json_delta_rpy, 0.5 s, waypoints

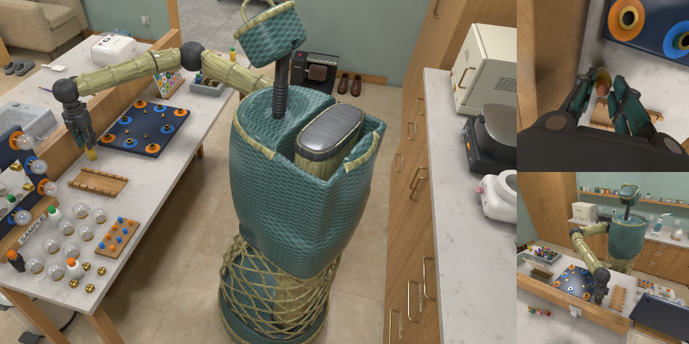R 743 309 87, 0 0 -100, -93 -38 0, 30. Base. Camera -458 755 1015, 43 -57 -70, -78 -63 2

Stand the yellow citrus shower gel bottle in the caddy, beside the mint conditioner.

{"arm": {"position": {"x": -0.9, "y": 0.2, "z": -1.7}, "rotation": {"roll": 0.0, "pitch": -0.1, "yaw": 0.0}, "grip": 0.10}}
